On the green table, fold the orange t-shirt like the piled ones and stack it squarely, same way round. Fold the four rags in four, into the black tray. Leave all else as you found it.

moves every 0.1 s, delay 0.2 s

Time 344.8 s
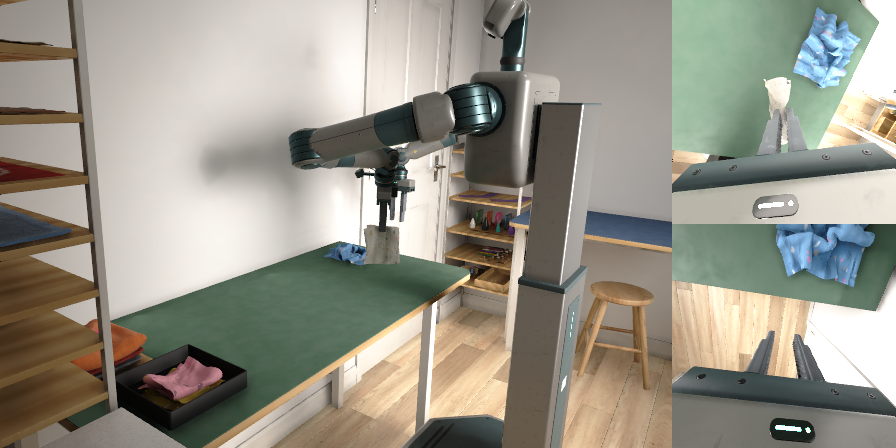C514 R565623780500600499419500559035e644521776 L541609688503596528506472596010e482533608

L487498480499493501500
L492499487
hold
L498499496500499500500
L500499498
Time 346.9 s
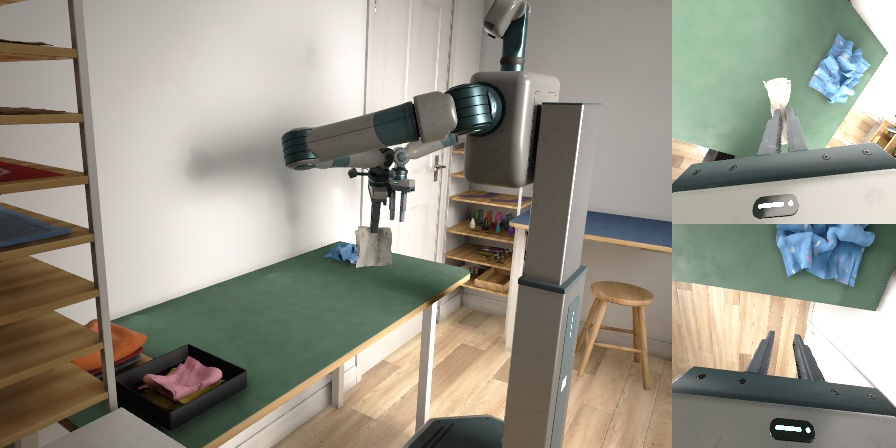C514 R565623780500600500419500559035e644521776 L534608679498596527494473596010e479532598

L472496459501484500500
L467495452500481500500
L465495448500480500500e495490442
L464494447500479500500e498490440
L465494447500479500500e500489439
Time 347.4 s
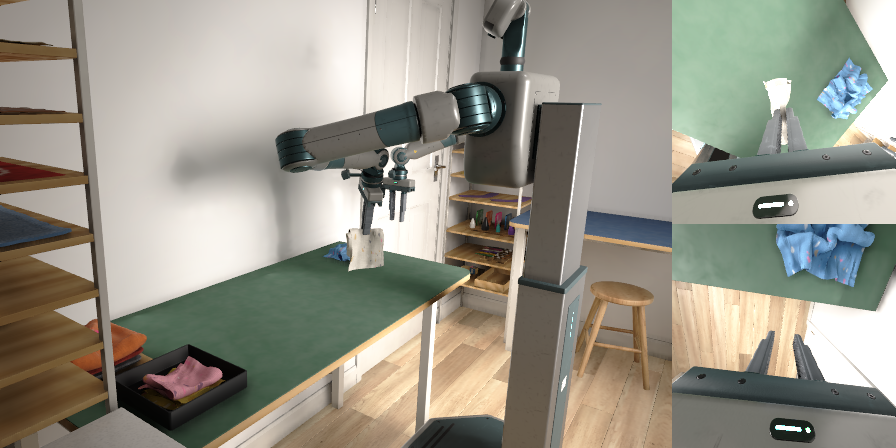C514 R565623780500600500419500559035e644521776 L525607666494596527477472593010e477532585

L465495447499479500500
L466495447499479500500
L466495447500479500500
L466495447500479500500
L466495446500479500500
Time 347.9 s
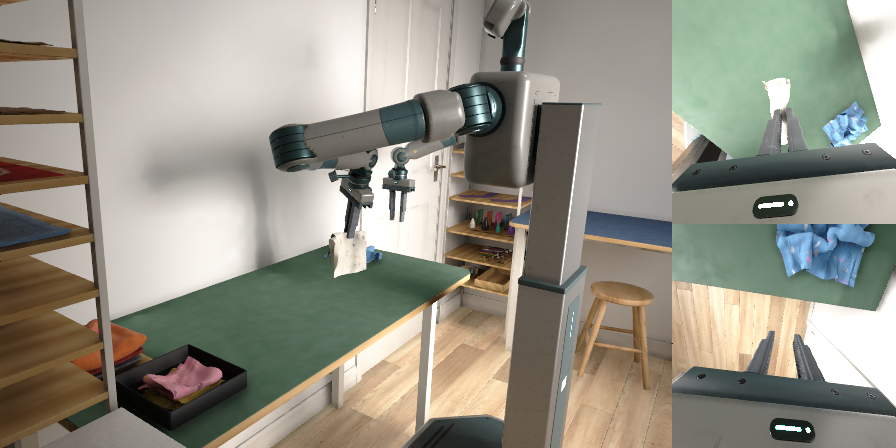C514 R565623780500600500419500559035e644521776 L510605647487596524452473583009e476528561

L466496446500479500500
L467496446499479501500
L467496446499479501500
L467496446500479501500e522484450
L467496445500478501500e523482451
